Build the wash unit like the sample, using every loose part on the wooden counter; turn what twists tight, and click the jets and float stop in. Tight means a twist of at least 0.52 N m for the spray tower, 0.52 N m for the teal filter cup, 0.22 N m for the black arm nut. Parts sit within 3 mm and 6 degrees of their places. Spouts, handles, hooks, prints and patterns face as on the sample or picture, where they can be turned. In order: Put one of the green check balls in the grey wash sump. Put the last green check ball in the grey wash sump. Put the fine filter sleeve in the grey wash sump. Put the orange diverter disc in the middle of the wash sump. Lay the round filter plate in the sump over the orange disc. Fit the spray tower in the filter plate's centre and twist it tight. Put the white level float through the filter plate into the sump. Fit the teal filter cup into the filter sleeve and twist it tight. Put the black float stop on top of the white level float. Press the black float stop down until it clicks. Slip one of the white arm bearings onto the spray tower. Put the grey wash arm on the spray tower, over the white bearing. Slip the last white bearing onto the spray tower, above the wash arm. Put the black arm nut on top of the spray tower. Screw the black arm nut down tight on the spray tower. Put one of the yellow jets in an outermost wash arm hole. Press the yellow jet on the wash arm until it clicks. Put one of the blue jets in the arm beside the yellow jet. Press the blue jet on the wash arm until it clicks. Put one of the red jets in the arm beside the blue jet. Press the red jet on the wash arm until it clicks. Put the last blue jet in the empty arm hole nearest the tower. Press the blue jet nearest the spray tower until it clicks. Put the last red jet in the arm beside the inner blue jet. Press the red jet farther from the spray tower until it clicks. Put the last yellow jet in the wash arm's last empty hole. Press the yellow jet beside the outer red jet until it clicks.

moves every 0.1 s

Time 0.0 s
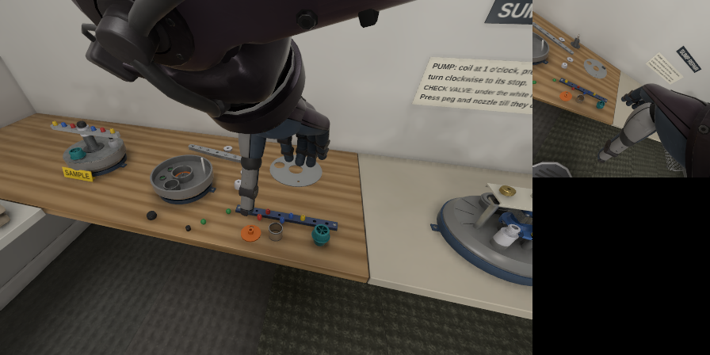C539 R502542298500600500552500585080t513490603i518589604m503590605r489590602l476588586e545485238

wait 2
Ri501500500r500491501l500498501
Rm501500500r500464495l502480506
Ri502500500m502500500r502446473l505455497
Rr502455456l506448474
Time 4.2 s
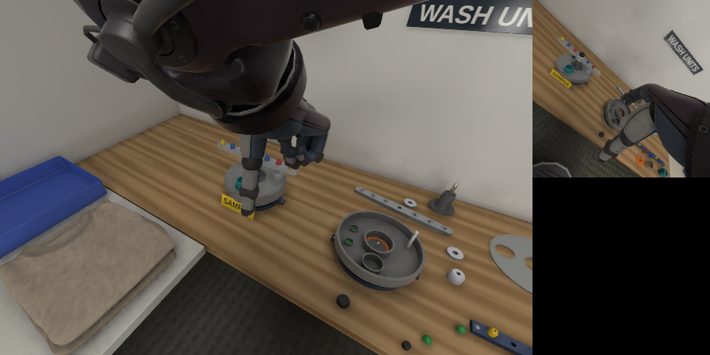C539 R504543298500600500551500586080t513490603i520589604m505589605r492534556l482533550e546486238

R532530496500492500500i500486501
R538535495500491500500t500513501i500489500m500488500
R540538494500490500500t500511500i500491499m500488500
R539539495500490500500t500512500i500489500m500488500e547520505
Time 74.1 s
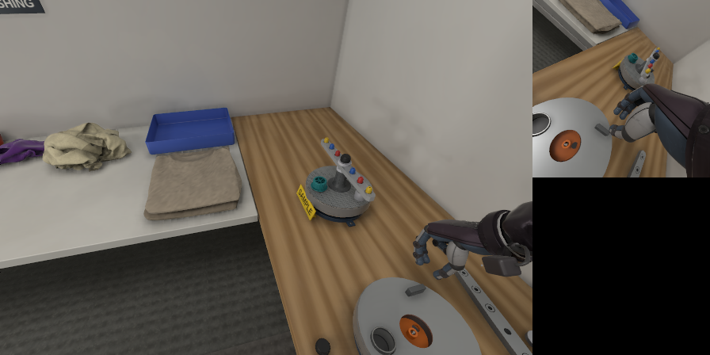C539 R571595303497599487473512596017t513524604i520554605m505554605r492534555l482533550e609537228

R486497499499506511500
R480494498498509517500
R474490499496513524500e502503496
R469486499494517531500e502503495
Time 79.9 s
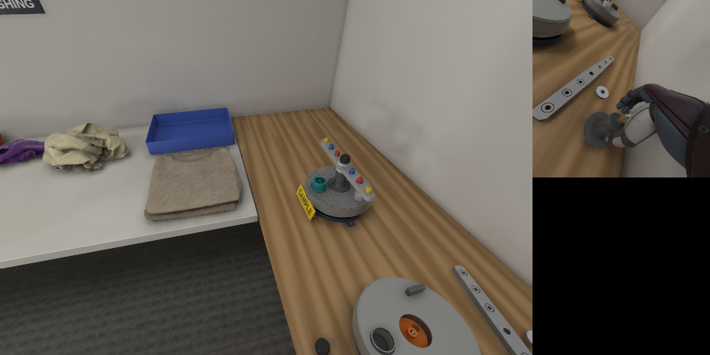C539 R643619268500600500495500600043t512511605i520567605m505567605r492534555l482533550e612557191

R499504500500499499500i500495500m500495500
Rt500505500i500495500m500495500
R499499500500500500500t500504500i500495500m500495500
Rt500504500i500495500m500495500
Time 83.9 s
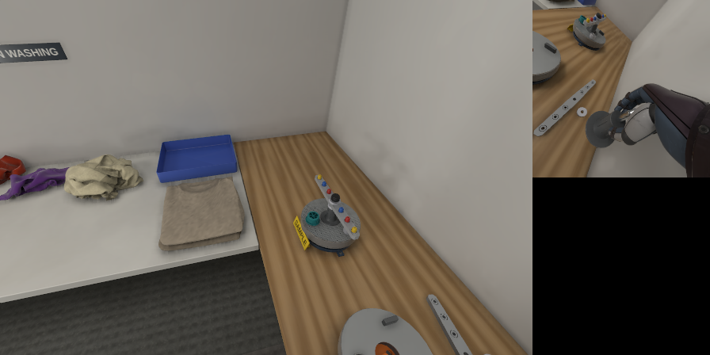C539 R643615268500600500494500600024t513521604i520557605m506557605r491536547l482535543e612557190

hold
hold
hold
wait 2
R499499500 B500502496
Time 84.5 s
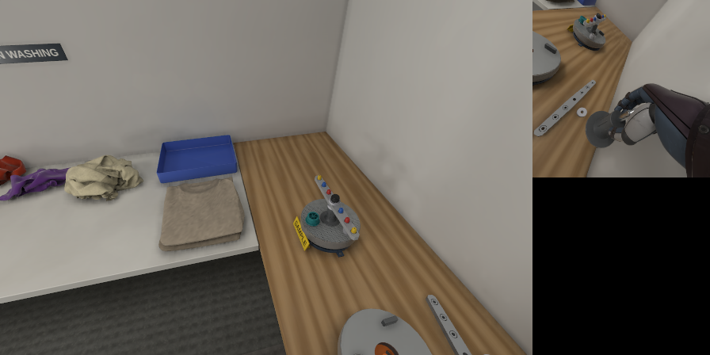C539 R643615268500600500494500600024t513521604i520557605m506557605r491536547l482535543e612556190

B499508486
B498515473
B497522461
B497527451
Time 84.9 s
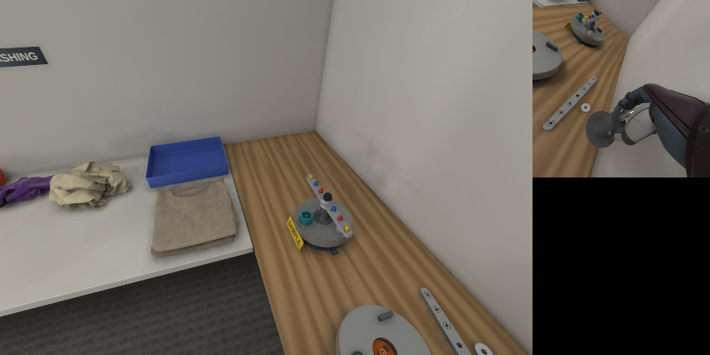C539 R642615268500600500494500600024t513521604i520557605m506557605r491536547l482535543e611556191

B497533442
B497537434
B496540428
B496543422
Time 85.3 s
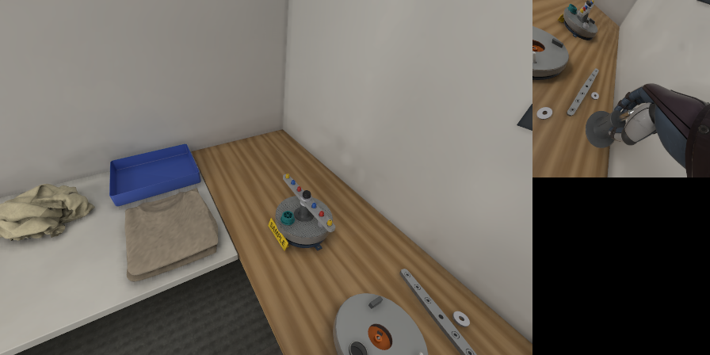C539 R643615268500600500494500600024t513521604i520557605m506557605r491536547l482535543e609556188

B496545418
B497546417
B497545419
B497544422
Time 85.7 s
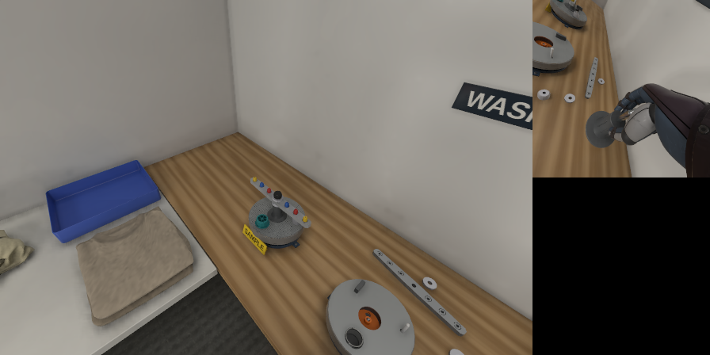C539 R643615268500600500494500600024t513521604i520557605m506557605r491536547l482535543e612556191

B496541427
B496537433
B497532441
B497528450
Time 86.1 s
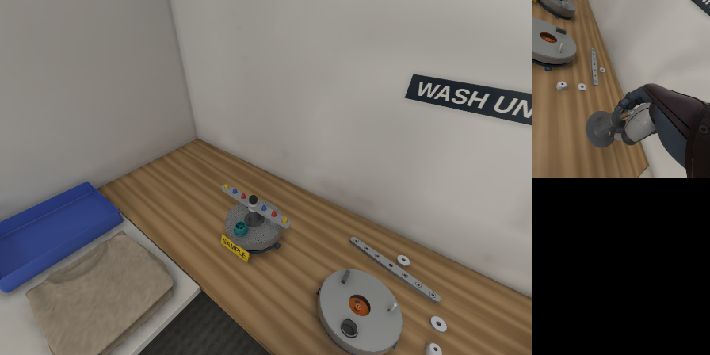C539 R643615268500600500494500600024t513521604i520557605m506557605r491536547l482535543e612556191

B498522461
B498515472
B499508484
hold
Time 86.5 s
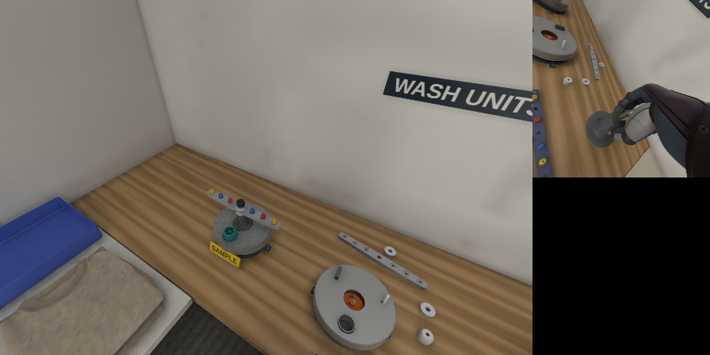C539 R643615267500600500494500600024t513521604i520557605m506557605r491536547l482535543e612556190

hold
hold
hold
hold
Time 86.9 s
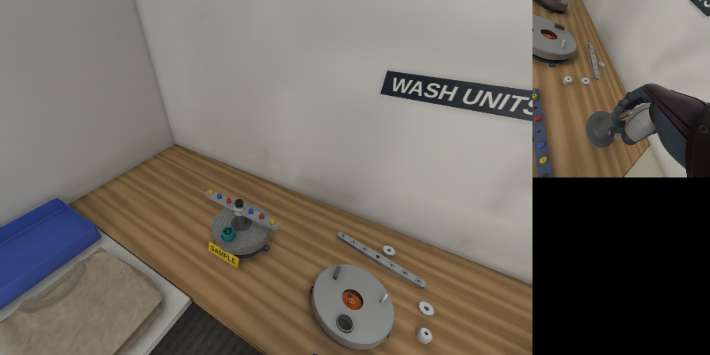C539 R643615268500600500494500600024t513521604i520557605m506557605r491536547l482535543e611556190

hold
hold
hold
R487500507500494500500
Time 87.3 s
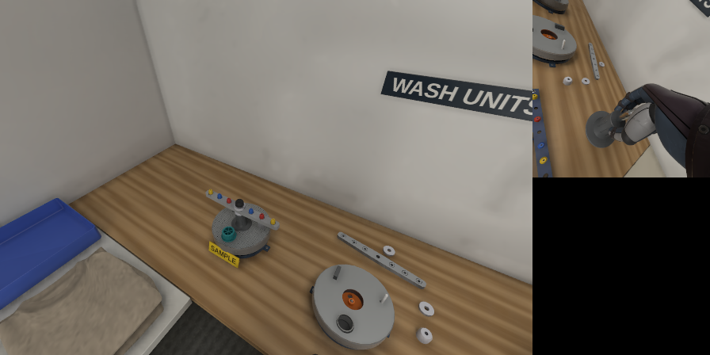C539 R643615268500600500494500600024t513521604i520557605m506557605r491536547l482535543e612556190

R474502514500487500500
R464503519500482500500
R462504520500481500500
R461505521500481500500
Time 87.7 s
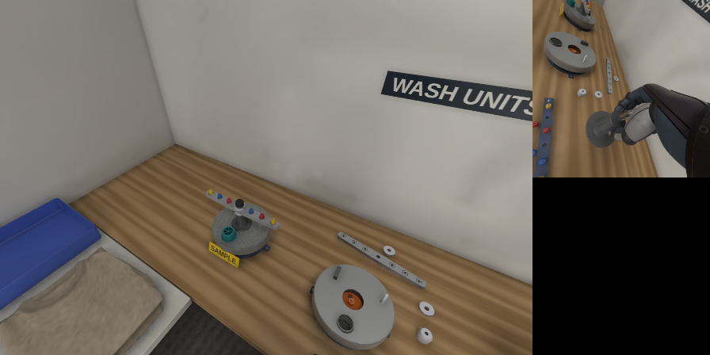C539 R629617275500600500470500595024t513521604i520557605m506557605r491536547l482535543e613556194

R460506522500481500500
R459506522500481500500e503500522
R460505522500481500500e503500525
R460505521500481500500e502500526
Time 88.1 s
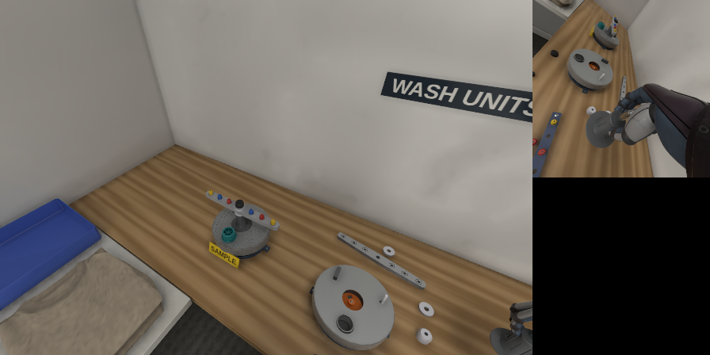C539 R613620284500600500446500584024t513521604i520557605m506557605r491536547l482535543e614557203

R460505521500481500500e501502528
R460505521500481500500e500501530
R461506521500481500500
R461505521500481500500
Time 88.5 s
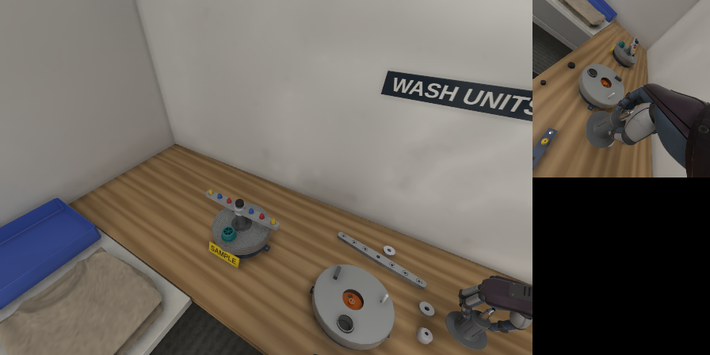C539 R600622292501600500427501569024t513521604i520557605m506557605r491536547l482535543e614557215

R460505522500481501500
R460505521500481501500t503521494m499490497
R460506522501480500500e491505536
R461505521501481500500e489504537
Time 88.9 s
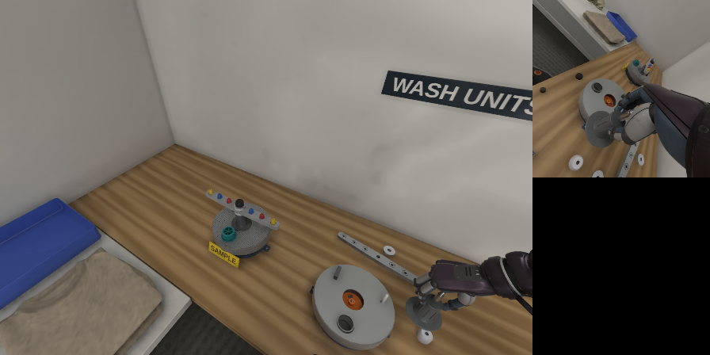C539 R582624302500600500410500543024t513521604i520557605m505557605r491536547l482535543e611559230

R460505521500481500500e486505538
R461506521500481500500e483508539
R462507520500481500500e481509537
R463510519500481500500e478511537
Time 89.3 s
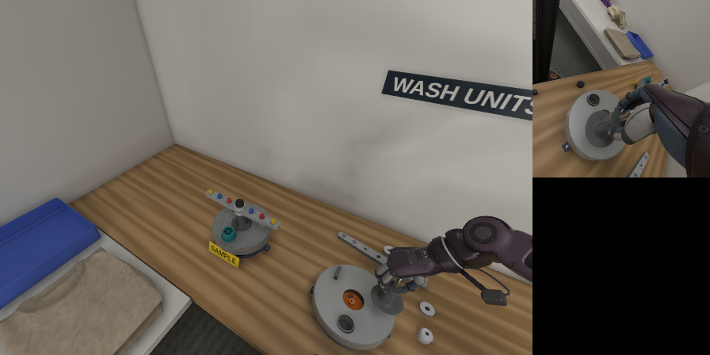C539 R567627310500600500402500518024t513520604i520557605m505557605r491536547l482535543e605562246

R466511518501481500500e476512535
R471516515501481500500e474514534
R476520512500482500500
R485523507500487499500t501521493i499488496
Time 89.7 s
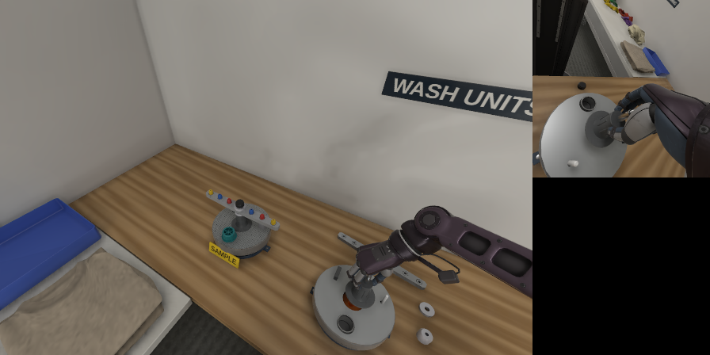C539 R556635316499600500400499492024t514520604i520557605m505557605r491536547l482535543e594568259

R493523503501492499500
R498515499501496500500
R499506499
hold
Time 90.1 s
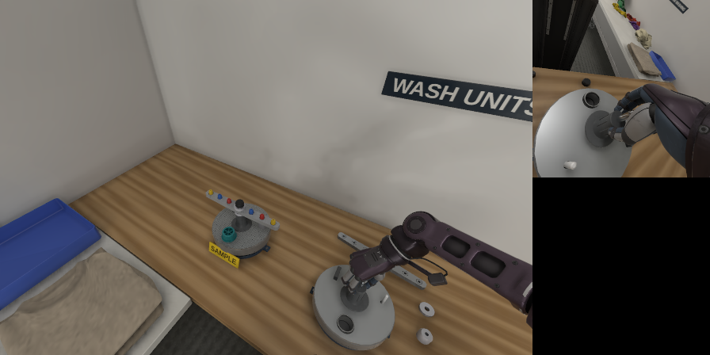C539 R556640316499600501401499486024t513520604i521557605m505557605r491536547l482535543e591573262

R499499500
hold
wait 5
R498501500499500499500
R498503500
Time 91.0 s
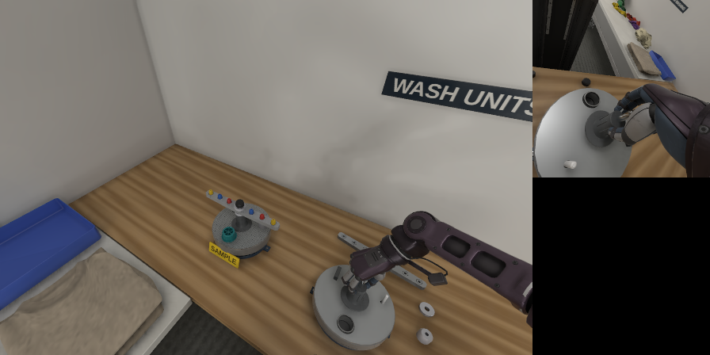C539 R556640316500600500401500487024t513520604i521557605m505557605r491536547l482535543e590573262

R498504499
R499505499
R499505499
R498506500
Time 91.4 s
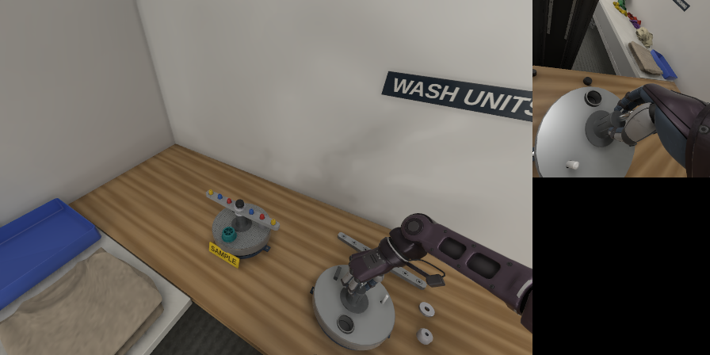C539 R556642316500600500401500486024t513520604i521557605m505557605r491536547l482535543e590575262

R498505500
R499499500
R499499500
hold
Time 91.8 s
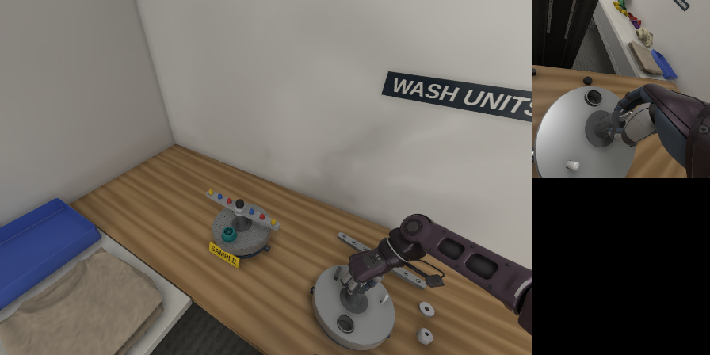C539 R556643316500600500401500486024t513520604i521557605m505557605r491536547l482535543e590575263

hold
hold
hold
R499500500500508500500
R499500500500516500500t504533486i497483494m500485493
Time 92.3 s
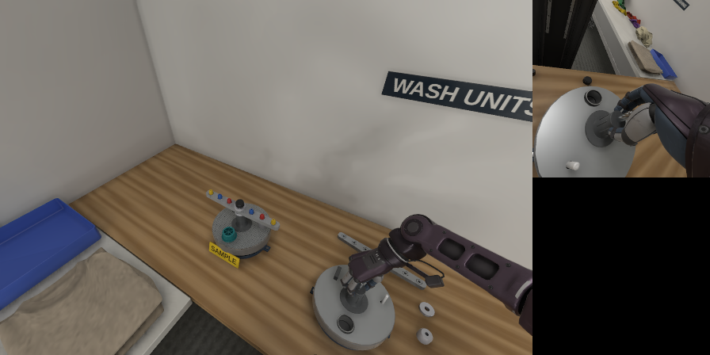C539 R556643316500600500401500490024t512520604i521557605m505557605r491536547l482535543e590575262

R499500500500521500500t506542478i496477491m499480490
R499500500500521500500t506543477
R498499500500521500500t507544476i496475490m500478490
R498499500500521500500m503480490e511491490
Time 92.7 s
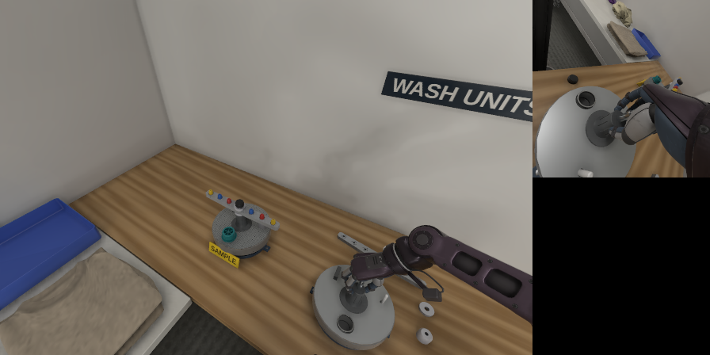C539 R556643316500600499402500519021t512522604i520557605m500554604r491536547l482535543e595574256

R498499500500521500500i496474489
R498500500500521500500
R498500498500521500500
R498500497500520499500
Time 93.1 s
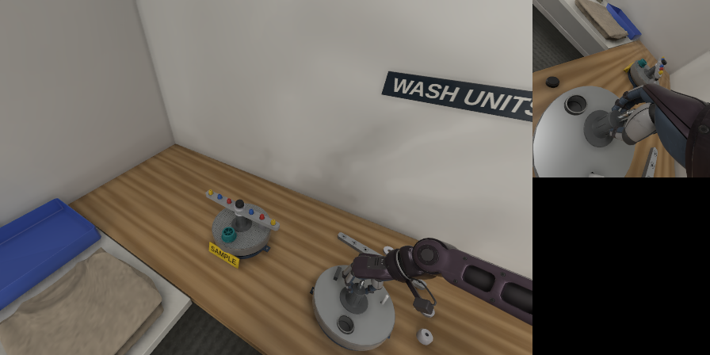C539 R556643317500600500412500547021t509521604i525554605m509556605r491536547l482535543e599570253

R498500498500520500500
R499500499500521500500t513544475i491479490m495477489e500476505
R499500499500521499500e496469510
R499500500499520499500t517544475i491479490m495477488e492468514
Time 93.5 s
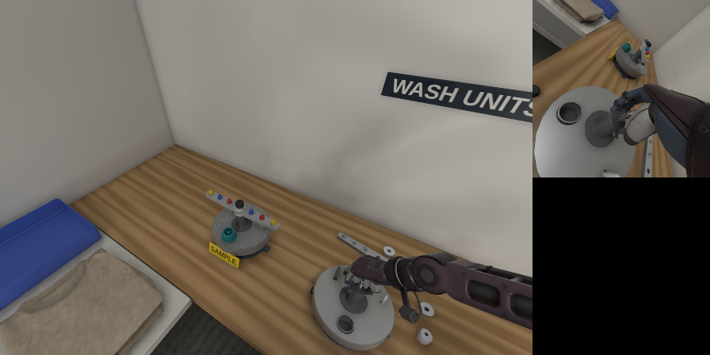C539 R556644317500600500429500570019t505522603i527551604m508556605r491536547l482535543e599561254

R498500499499518500500t517541477i489481491m496478489e494479509
R498500499499516500500t518542476i491479490
R498500499499516500500t516541477i494478490m497479490
R497500497500519500500t516545473i490477488m494477488
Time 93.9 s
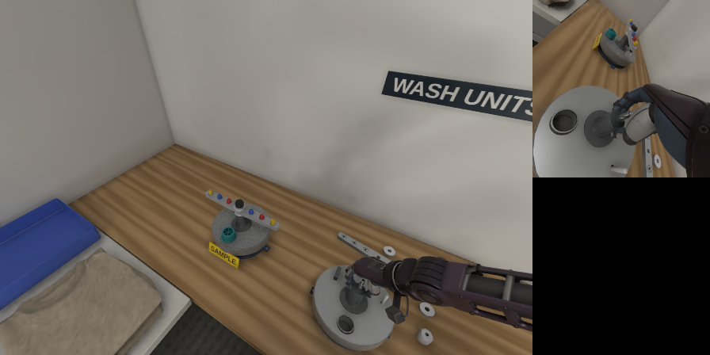C539 R556643316500600500447500585022t509521604i521555605m510556605r491536547l482535543e599559254

R498500498500521500500
R498500498500522500500i497475488
R497499499500521500500i495473488m500480489
R497499499500518500500
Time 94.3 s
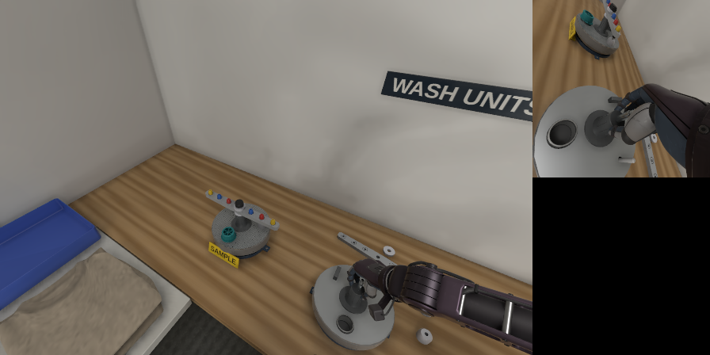C539 R556643316500600500473500596022t513521604i520557605m502554605r491536547l482535543e602570248

R497499499500515500500
R497499499500514500500m504484492
R496499500500513500500i495472487
R496499500499513501500
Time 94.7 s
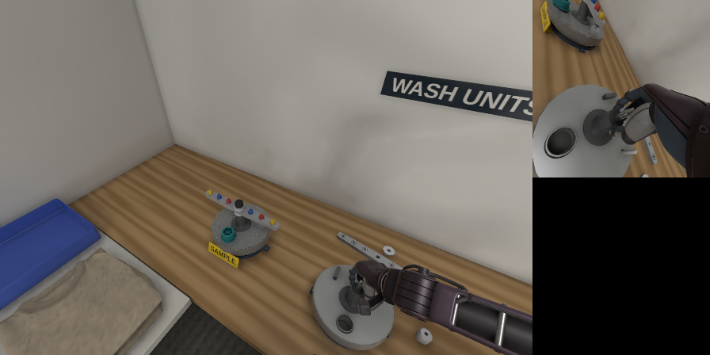C539 R557643316501600501491499600021t514521604i523557606m505553604r491536547l482535543e601574247

R493500499499513501500t510544474i494471486
R491500499499513501500i497472487e496506504
R491500498499513501500
R491500499499513501500
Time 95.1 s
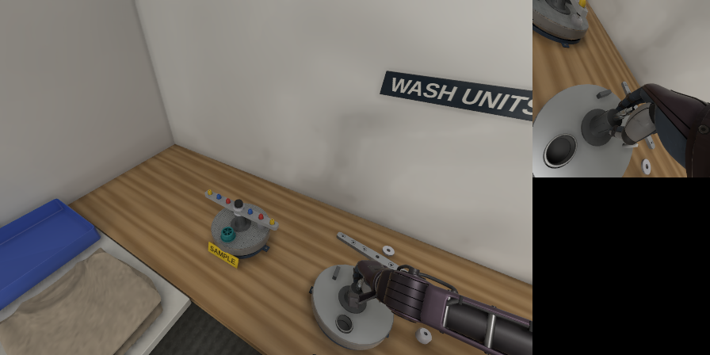C539 R557643317501600500509500600021t512521604i519556605m508553604r491536547l482535543e599577248

R492500499499513501500
R492500499499512501500
R492500499499512501500t515544473i497474488m496482491e495502507
R493500499499513501500e494501508
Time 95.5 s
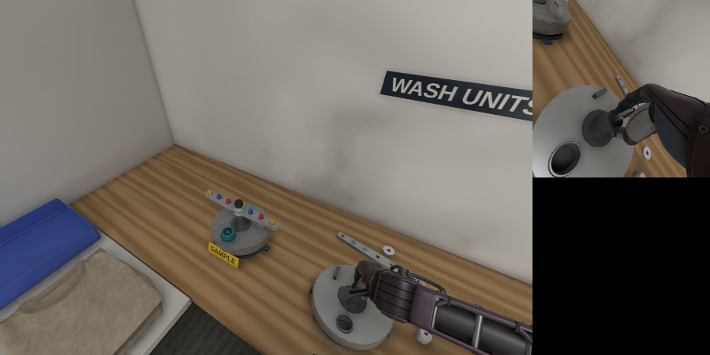C539 R556643316500600500526499597020t507522604i520556605m507554604r491536547l482535543e598579250

R494500499499513501500e494503507
R493499500499513501500t519543473i495472487m502487494e493505507
R493499501499513500500i494471486m503491496e493504508
R492499501499513500500e492499511
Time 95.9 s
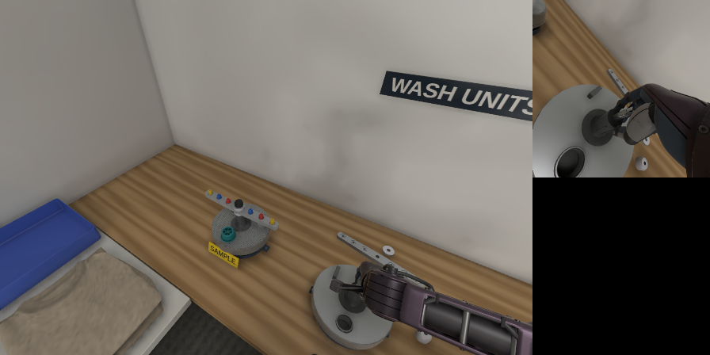C539 R557643316500600500543500590015t508525603i520556605m504548603r491536547l482535543e595580253

R491499501500511501500t511540476i496476490m500486491e493496511
R491499502500507501500e495496508
hold
Rt514541475i489476490m500484491
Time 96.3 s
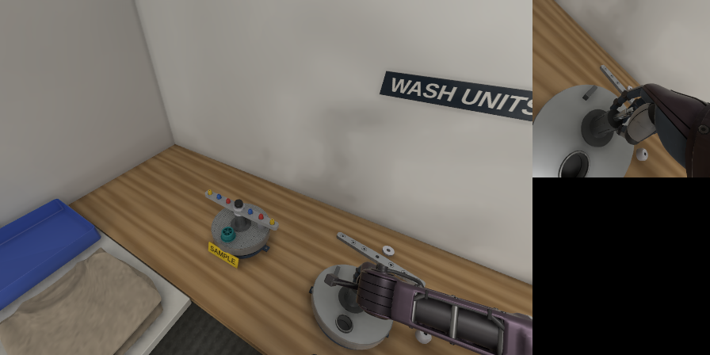C539 R557644316500600501552499585008t503529601i528553605m503547602r491536547l482535543e594578255

Rt517535479i488478491m501483492
R497499499500500500500t515521487i489479491
Rt513517490i492478490m499478488
Ri494475488m499478487
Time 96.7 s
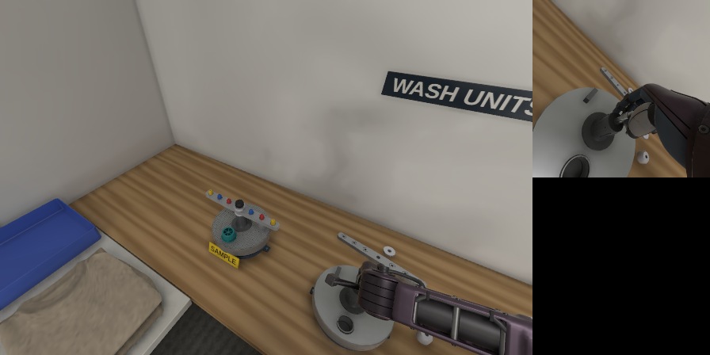C539 R557643317500600503552498585000t504549593i521552606m504549605r491536547l482535543e595579254

Rt512517490
Rt512517489i494474487m499477486
R499499500500500500500
Rt512517489
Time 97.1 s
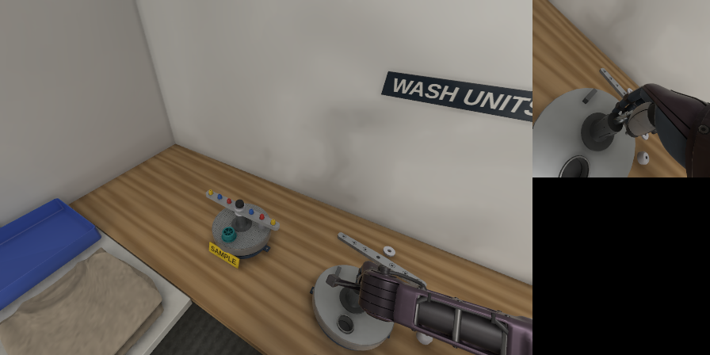C539 R557643317500600504552497585000t505549594i522551606m505549606r491536547l482535543e595579254

hold
Ri493475488m498477485
R498499500500500500500t512518489
hold
Rt512518488i493475487m498476485
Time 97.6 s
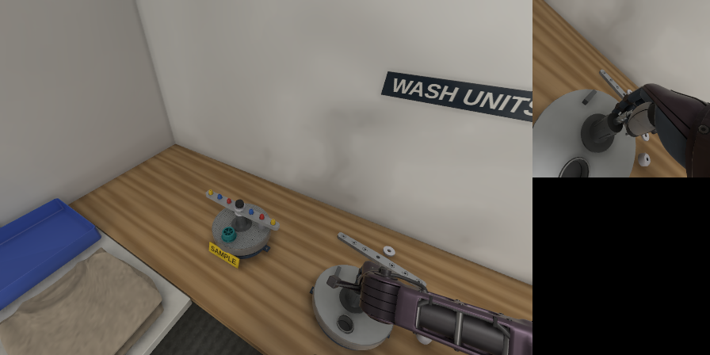C539 R557643317499600506552495586000t505550594i522550606m506549606r491536547l482535543e596579253

Rt512519487i493474487
Rm498475484
R497500498497500499500t511514490i494478489m498479487
R493500497494500499500t508495503i497493496m500494495r501498502l500500502e496492509
R492500496493500500500t502472508i498510499m500512499r500498506l501498506e495489511
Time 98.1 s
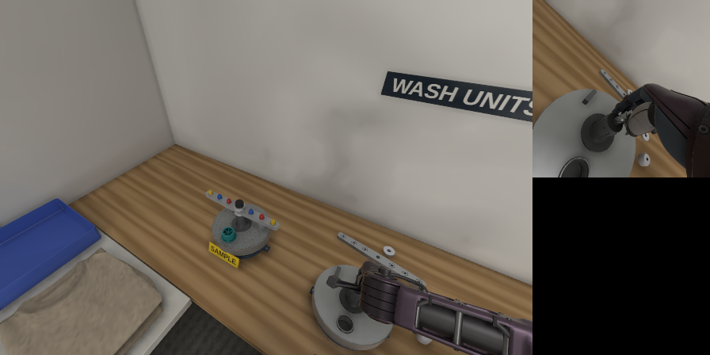C539 R557643317500600505552496586000t505549594i521551606m506549607r491535547l482535543e595578254

R492500497t501463509i499515499m500518499r500499505e495491510
Rt502458509i500517499m500517500r500500503l500499503e497495506
Rt506455508i500512500m500510500r500500502l500500501
R492504495498496500500t512452506i500504500l500500502
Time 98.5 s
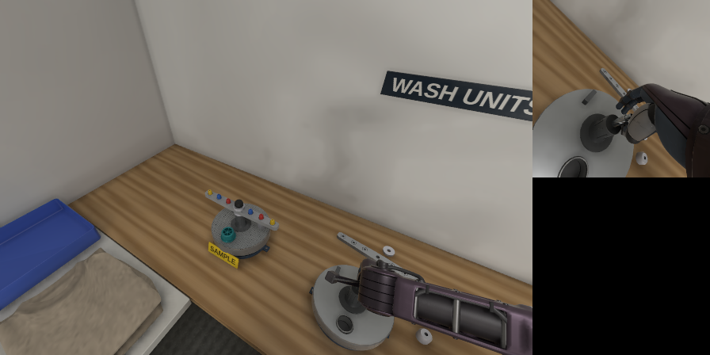C539 R557642317500600502551499586023t499532598i521567605m506567606r492534552l482533548e594574256

R493505496498489500500t519455503i499500500r500500502l500500501
R499502500499484499500t511490501r500500502l500500502
R501500500499481500500t502512502l500500501
R501499499500480500500t497519502
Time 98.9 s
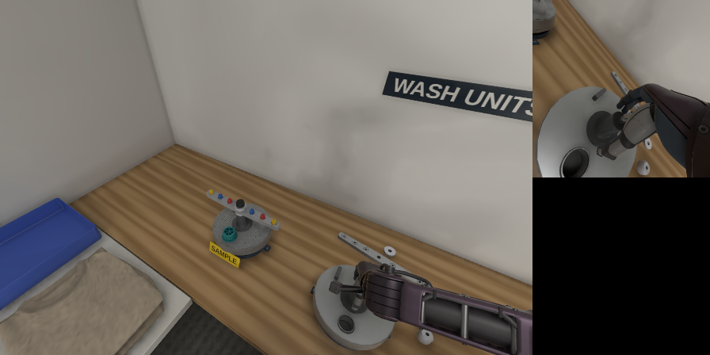C539 R556643316500600500533500594058t516497604i520568605m506567606r492534555l482533550e597574254

R500499500500480500500
R499499500500480500500t498507500
R498499500500481500500
R499500500500481500500
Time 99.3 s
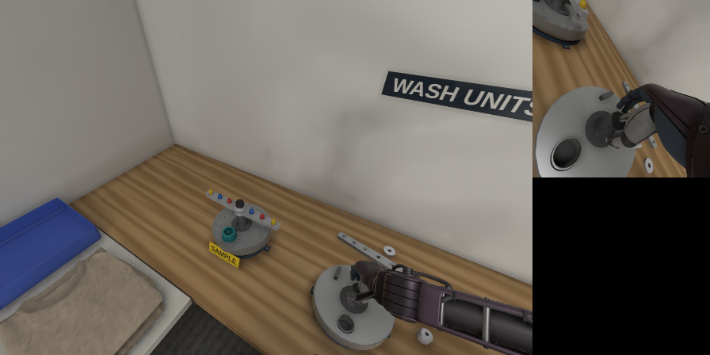C539 R556643316500600500509500600044t513511605i520568605m506567606r492534555l482533550e600570251

R499500500500480500500
R499499500500484500500t500504500i500495500m500494500
R499499500500492500500
Rt500504500i500495500
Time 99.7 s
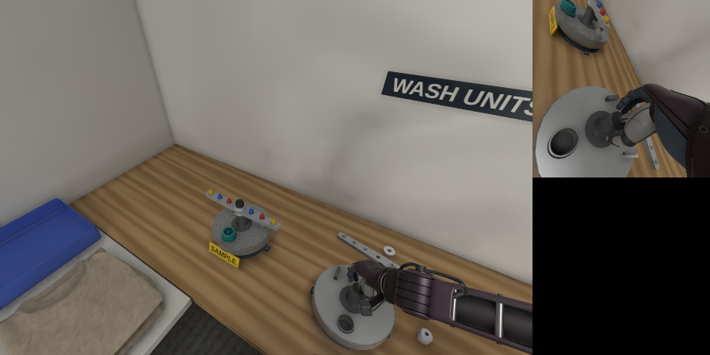C539 R556643316500600500485500599040t513513605i520565605m506565606r492534555l482533550e601567251

Rt500504500i500495500m500494500
Rt500504500i500496500m500494500
Rt500504500i500496500m500494500
Rt499505500i500496500
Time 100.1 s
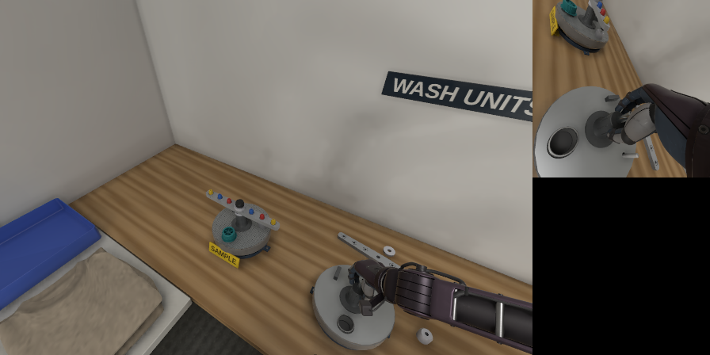C539 R556643316500600500485500599028t513517605i520558605m506557606r492534555l482533550e601567251

Rt499500499i500496500m500499499
Ri500495500
Rt500507499i500498500m500495499
Rt501516497i499495499m499491498r500500498l500500498
R499500499500501500500t502523494i499492497m499488496l501500498
R499500500500505500500t503532488i498486495m499484493r500500497
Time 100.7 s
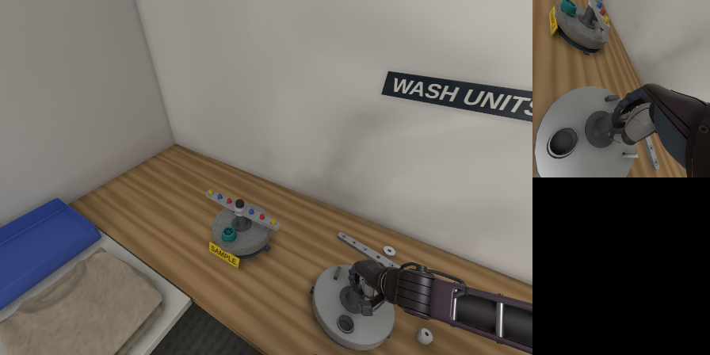C539 R556643316500600500485500599025t513519604i520557606m505557606r492534554l482533549e601567251

R498500500500509500500t504535486i498484494m499482491l501501498
R498499500500512499500t505537484i498483494m499481491r500500498l501500498
R499499500500513499500t507540480i497481492m500479489r500500498
R500499500500513500500t510543476i497479491m501477487r500500498l500500498
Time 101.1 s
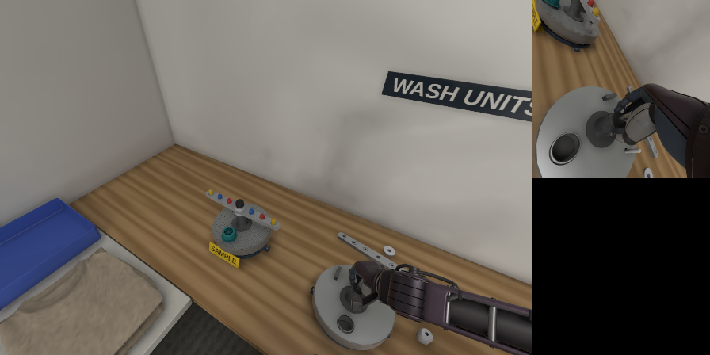C539 R556643316500600500500500600022t509521604i520556605m501555605r492534551l483533547e601570251

R500499501500513500500t511544476m503477488r500500498l500500498
R500499501500513500500i497478491m505479489r500500498
R499499501500512500500r500501498l500500498e496502505
R498500500500512500500
